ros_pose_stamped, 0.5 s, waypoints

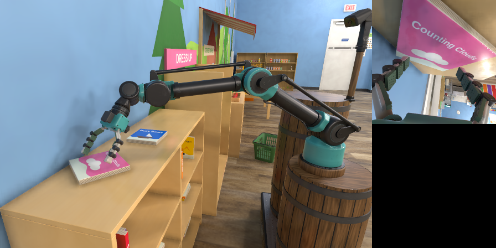R 757 -885 942, 65 -20 -73, 30 95 0, 108. Camera 1343 -415 1276, -92 -25 -30, -26 97 0
pose: {position: {x: 0.7570, y: -0.8852, z: 0.9424}, orientation: {x: 0.142, y: 0.920, z: -0.056, w: 0.362}}
gripper: {position: 0.1080}

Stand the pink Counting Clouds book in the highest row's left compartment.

pose: {position: {x: 0.7592, y: -0.8795, z: 0.9262}, orientation: {x: 0.166, y: 0.916, z: -0.065, w: 0.360}}
